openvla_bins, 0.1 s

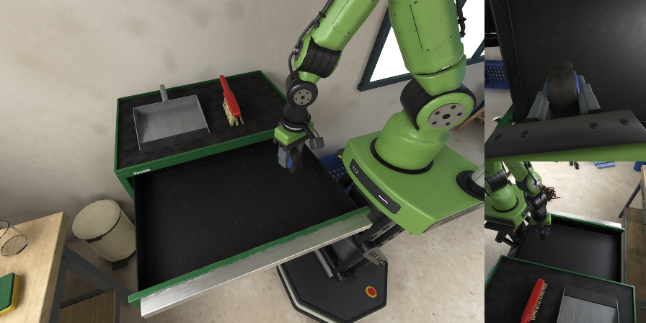R 137 -8 661, 4 68 73, -82 44 -37, 36. Camera 1477, -4 -69 -72

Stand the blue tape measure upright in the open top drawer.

129 144 122 128 134 134 0
